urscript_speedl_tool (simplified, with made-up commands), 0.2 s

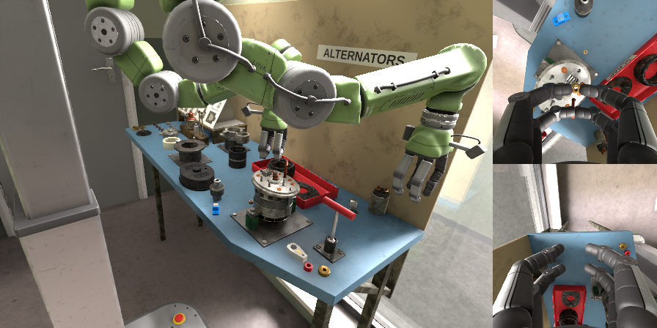R 384 306 536, 0 100 0, -82 0 -57, 31, tips 19 -23 147, 18 23 146, -18 23 147, -18 -24 147. L 84 316 703, 0 100 0, 30 0 95, 7, tips 18 12 130, 18 -11 130, -18 -5 129, -18 6 129. Base. Camera 500, 2 43 90, 100 -4 0

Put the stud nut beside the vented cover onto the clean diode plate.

right: speedl(in_tool([0.002, 0.000, 0.001, 0.00, 0.00, 0.00]), a=5)
right: rq_move(193)
right: set_thumb([0.000, 0.000, 0.000])
right: set_index([0.000, 0.000, 0.000])
right: set_middle([0.000, 0.000, 0.000])
right: set_ring([0.000, 0.000, 0.000])
left: speedl(in_tool([-0.187, -0.153, -0.019, 0.01, 0.02, 0.71]), a=5)
left: rq_move(255)
left: set_thumb([0.000, 0.000, 0.000])
left: set_index([0.000, 0.000, 0.000])
left: set_middle([0.000, 0.000, 0.000])
left: set_ring([0.000, 0.000, 0.000])
set_base([0.000, 0.000, 0.00])
